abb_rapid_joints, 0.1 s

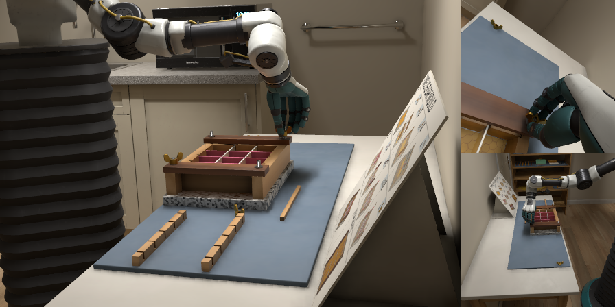R joints 34 43 53 73 -83 -74, 487 -496 110, 3 5 -100, 65 76 6, 8, tips 14 35 125, 21 59 126, 4 58 125, -13 53 121, -28 54 109. Torso joints 454. Base. Camera 47 -1747 387, 24 94 -24, 97 -26 -4
MoveAbsJ [33.6,42.8,53.3,73.3,-82.9,-74.2], vmax, fine, tool0;
g_MoveTo 8.2;
Set_thumb [14.4,35.3,124.5];
Set_index [21.2,59.1,125.6];
Set_middle [3.6,57.9,125.5];
Set_ring [-12.8,52.8,121.4];
Set_little [-27.9,54.1,109.1];
Set_torso [453.9];
Set_base [0.0,0.0,0.0];

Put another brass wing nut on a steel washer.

MoveAbsJ [33.6,42.8,53.0,73.2,-82.9,-74.4], vmax, fine, tool0;
g_MoveTo 15.7;
Set_thumb [14.4,30.8,124.5];
Set_index [21.1,63.2,125.6];
Set_middle [3.6,62.4,125.5];
Set_ring [-12.8,57.9,121.4];
Set_little [-27.9,59.2,109.1];
Set_base [0.1,0.1,0.0];
